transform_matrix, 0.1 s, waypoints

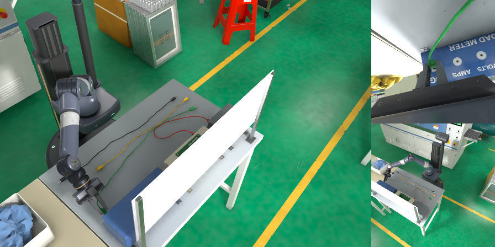R 684 -395 65, 75 0 -66, 0 100 0, 15. Base. Camera 1277 -707 1345, -38 53 -76, 76 64 6
matrix: -0.664 -0.004 0.748 0.684 -0.005 1.000 0.001 -0.395 -0.748 -0.003 -0.664 0.065; gripper: 0.015
base: 0.000 0.000 0.000

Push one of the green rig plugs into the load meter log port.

matrix: -0.663 0.009 0.749 0.692 0.004 1.000 -0.009 -0.395 -0.749 -0.003 -0.663 0.066; gripper: 0.000
